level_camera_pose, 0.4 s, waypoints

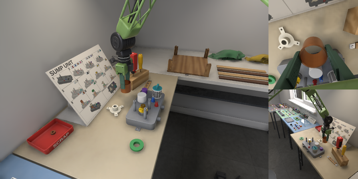R -56 437 741, 0 100 0, 33 0 94, 57. Camera 546, -1 53 85, 100 2 0
R486609435500600500533500594057

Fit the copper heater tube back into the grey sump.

R504597404500600500533500594048
